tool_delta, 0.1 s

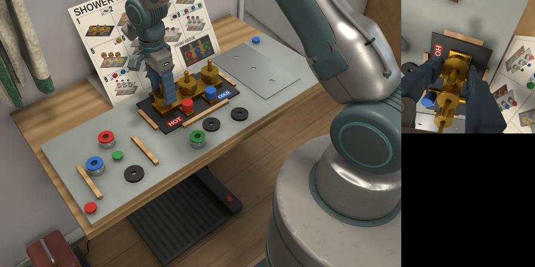R -144 690 817, -1 100 0, -60 -1 80, 50. Camera 773, -3 73 68, 100 4 0

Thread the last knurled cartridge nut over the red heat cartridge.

R489495500500499561489
